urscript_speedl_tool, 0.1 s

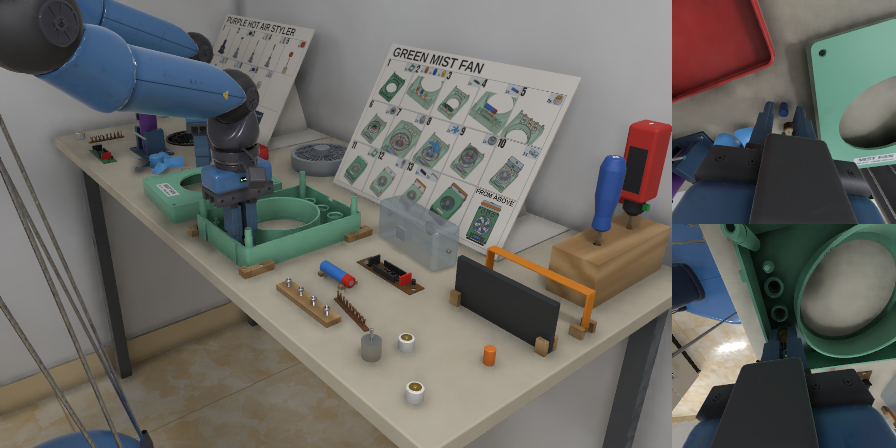R -147 420 849, 0 100 1, 79 0 61, 12. L -281 421 1228, 0 100 0, 13 0 -99, 30. Base. Camera 451, 0 42 91, 100 0 0

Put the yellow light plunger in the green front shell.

speedl(in_tool([0.000, 0.000, 0.000, 0.00, 0.00, 0.00]), a=5) # right
rq_move(236) # right
speedl(in_tool([0.005, -0.001, 0.005, 0.00, 0.00, 0.00]), a=5) # left
rq_move(174) # left
set_base([0.000, 0.000, 0.00])
